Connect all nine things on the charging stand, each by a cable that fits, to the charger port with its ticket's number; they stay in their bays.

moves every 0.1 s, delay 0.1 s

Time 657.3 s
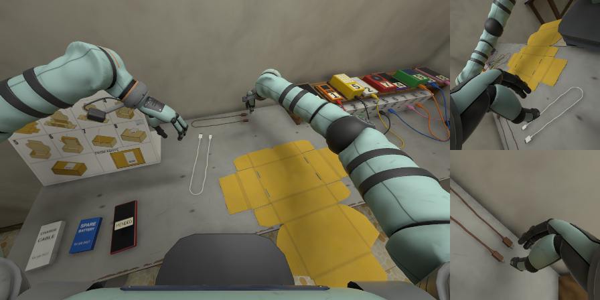C554 R527614392500600500482500598026t513520605i520558606m505559605e571566306 L462580319500600500400500503030t512482604i520439605m506439605e381549279 E500548

L501499499
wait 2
R499505498
R497513498
R495519498
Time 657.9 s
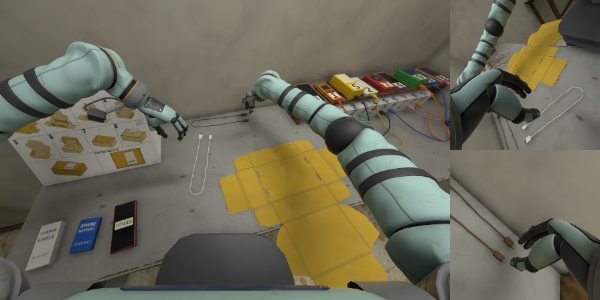C554 R527616392500600500481500598026t513520605i520558606m505559605e571566306 L462580319500600500400500503030t512482604i520439605m506439605e381549279 E500548

R494521497
R495519497
R497516498
R498513498
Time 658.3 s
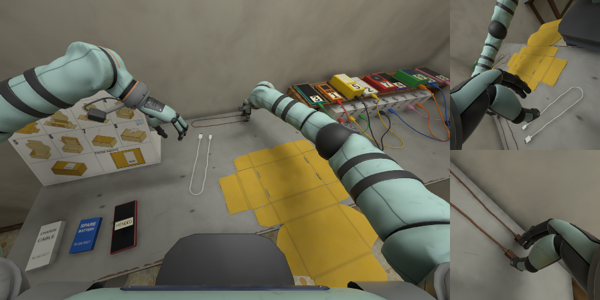C554 R524626392500600500481500598026t513520605i520558606m505559605e567570305 L462580319500600500400500503030t512482604i520439605m506439605e381549279 E500548

R500510498
R501508498
R501505498
hold
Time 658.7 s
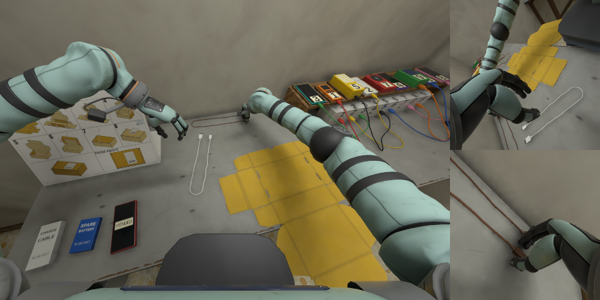C554 R524631392500600500482500598026t513520605i520558606m505559605e564573305 L462580319500600500400500503030t512482604i520439605m506439605e381549279 E500548

hold
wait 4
R501498497
hold
hold
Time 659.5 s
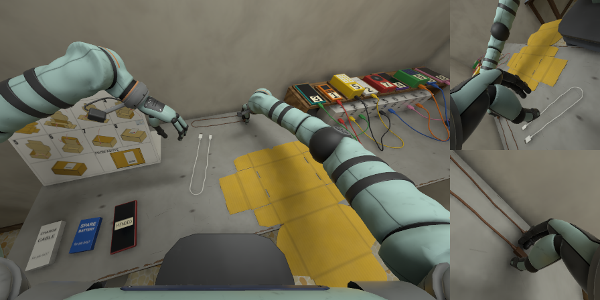C554 R524631391500600500482500598026t513520605i520558606m505559605e564573305 L462580319500600500400500503030t512482604i520439605m506439605e382549279 E500548

hold
Rt500505500i500494500m500496500
hold
Rt500505500i500494500m500496500
Rt500505500i500494500m500496501
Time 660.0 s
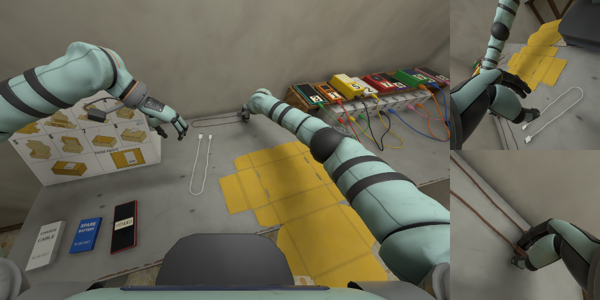C554 R524631391500600500482500598017t513524605i520553606m505555605e564573305 L462580319500600500400500503030t512482604i520439605m506439605e381549279 E500548

Rt499505500i500494500m500496501
Rt499505500i500493500m500495500
Rt500505500i500493500m500494500
Rt500500499i499499499m500494499
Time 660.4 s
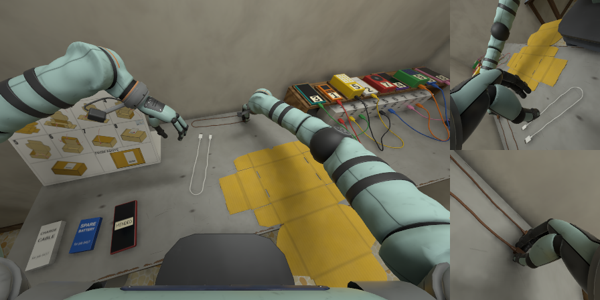C554 R524631391500600500482500598008t512528605i521547607m505550606e564573305 L462580319500600500400500503030t512482604i520439605m506439605e381549279 E500548

Rt500503499i499495498m500499499
Rt501511496i498493497m500497497
Rt502519494i498491497m500495497
Rt503523491i497489496m500492496
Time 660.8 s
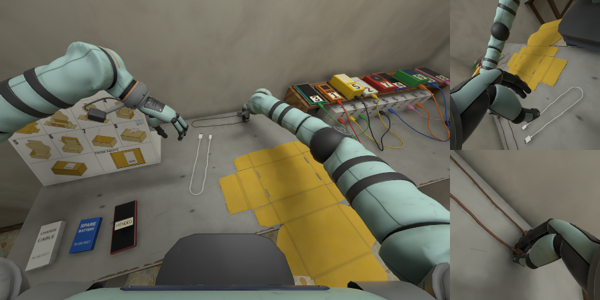C554 R524631391500600500482500598007t512528605i521546606m505549605e564573305 L462580319500600500400500503030t512482604i520439605m506439605e381549279 E500548

Rt503521492
hold
Ri497488495
hold
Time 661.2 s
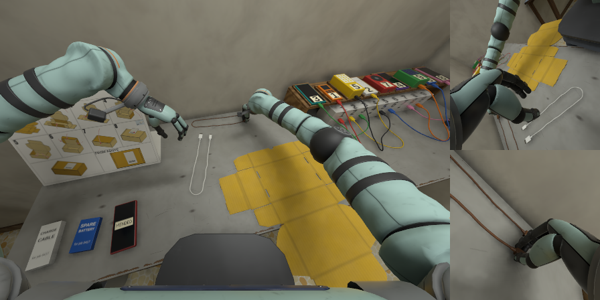C554 R524631391500600500482500598006t512529604i520546606m506549605e564573305 L462580319500600500400500503030t512482604i520439605m506439605e381549279 E500548

hold
R501485498
R501471498
R504461495500498500500
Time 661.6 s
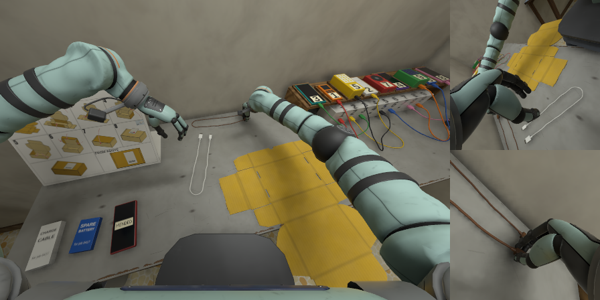C554 R524625391500600500482500598005t511529604i520546606m506549605e567571305 L462580319500600500400500503030t512482604i520439605m506439605e381549279 E500548

R509455492500496500500
R513453489500494500500e527480500
R515453487499493500500
R516453484499492500500
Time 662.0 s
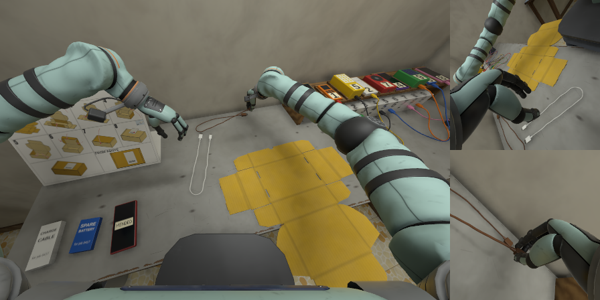C554 R528608388501600501475499597005t511529604i520546606m506549605e576565305 L462580319500600500400500503030t512482604i520439605m506439605e381549279 E500548

R516455481499491501500t505520492
R513459475499488501500
R509464467499486500500
R506469461499484500500
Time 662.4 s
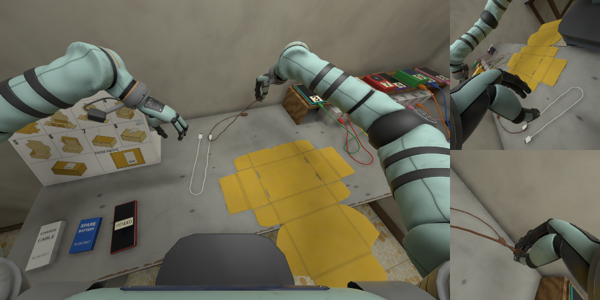C554 R534588377500600501457499590005t512529604i520546606m506549605e593556300 L462580319500600500400500503030t512482604i520439605m506439605e381549279 E500548

R503474458499483500500
R501477458499483500500
R500478458499482501500
R496482458498482501500
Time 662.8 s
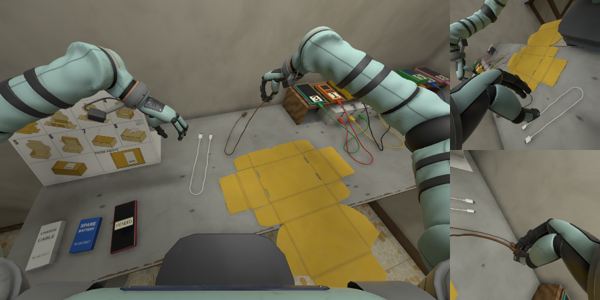C554 R535579361501600502438499579005t512529604i520546606m506549605e602553295 L462580319500600500400500503030t512482604i520439605m506439605e381549279 E500548

R492486459498483500500
R488490460499483500500
R485492461499482500500
R484494461499482500500
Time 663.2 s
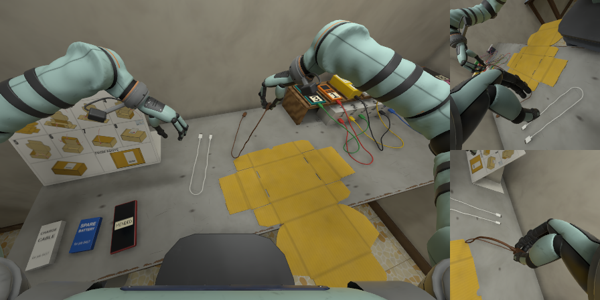C554 R531574343500600501420500560005t512529604i520546606m506549605e608551291 L462580319500600500400500503030t512482604i520439605m506439605e381549279 E500548

R484495461499483501500
R484495462498483501500
R485495462498483500500
R487495467499486500500
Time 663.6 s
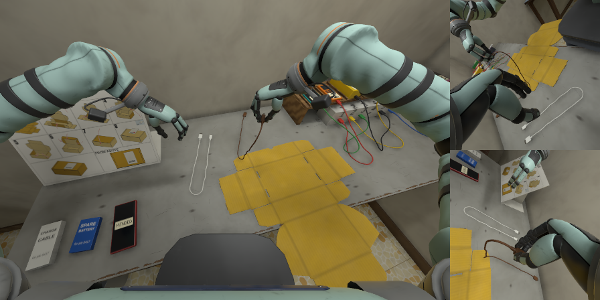C554 R524572327500600501407500537005t512529604i520546606m506549605e609550290 L462580319500600500400500503030t512482604i520439605m506439605e381549280 E500548

R489496475499489500500
R494497486
R498498495500498501500
R500499499500499501500
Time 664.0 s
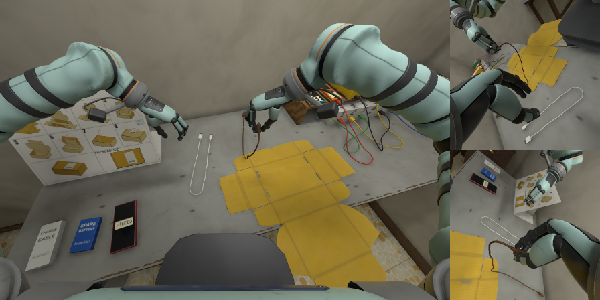C554 R521571318500600501403500524005t512529604i520546606m506549605e609550290 L462580319500600500400500503030t512482604i520439605m506439605e381549280 E500548

hold
hold
hold
hold
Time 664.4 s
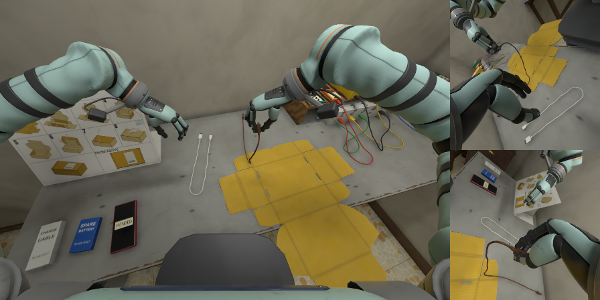C554 R521571318500600500403500524005t512529604i520546606m506549605e609550290 L462580319500600500400500503030t512482604i520439605m506439605e381549280 E500548

hold
hold
hold
hold
